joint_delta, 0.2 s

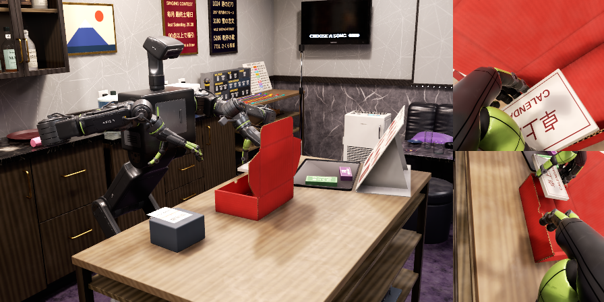R joints 92 78 -78 124 108 -66 -16, 371 -234 154, 0 -1 -100, 47 88 -1, 96, tips 15 -36 106, 21 129 107, 4 130 108, -12 131 104, -31 125 83. L joints 78 18 -71 102 43 -106 80, 513 34 119, 0 1 -100, -98 -20 0, 84, tips 16 2 125, 21 -97 126, 3 -97 125, -12 -97 121, -27 -92 108. Torso joints 348. Base. Camera 1537 -1261 592, -65 72 -25, 75 67 -3

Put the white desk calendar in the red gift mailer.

R501500501500501499501500t499500499i500500500m500500500r500500500l500500500 L534426459449518514530485t499478501i500513502m501507501r500505501l500500500 T499 B500500500
